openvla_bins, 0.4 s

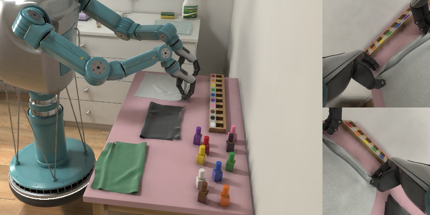R 105 -51 1644, -2 86 50, 99 8 -10, 0, tips 18 41 122, 21 53 125, 4 44 124. L 124 -156 1803, -3 86 50, -99 -8 9, 42, tips 15 -18 124, 21 -75 126, 4 -75 126. Base. Camera 1560, 3 -86 -51

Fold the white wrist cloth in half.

128 128 128 128 128 128 0 128 128 128 128 128 128 128 128 128 127 133 132 128 128 128 111 128 128 128 128 128 128 128 128 128 128 128 128
